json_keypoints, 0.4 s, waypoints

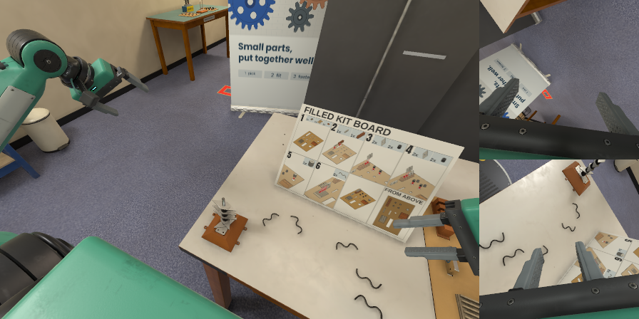R 433 -186 991, 1 70 -71, 49 62 61, 46. L 490 549 1096, 65 -6 -76, -54 67 -51, 110. Base. Camera 127 35 1385, 65 30 -70, 42 -91 0
{"right": {"points": [431.9, -270.4, 1076.5, 417.1, -206.9, 970.4, 449.8, -166.1, 1011.0]}, "left": {"points": [411.9, 556.3, 1186.8, 455.0, 592.9, 1062.6, 524.5, 505.4, 1129.0]}, "base": [0.0, 0.0, 0.000]}

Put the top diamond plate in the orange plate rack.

{"right": {"points": [401.9, -150.7, 1077.2, 408.0, -89.6, 968.9, 398.4, -43.0, 1014.9]}, "left": {"points": [412.1, 556.9, 1186.3, 455.2, 593.3, 1062.1, 524.7, 505.9, 1128.6]}, "base": [0.1, 0.2, 0.000]}
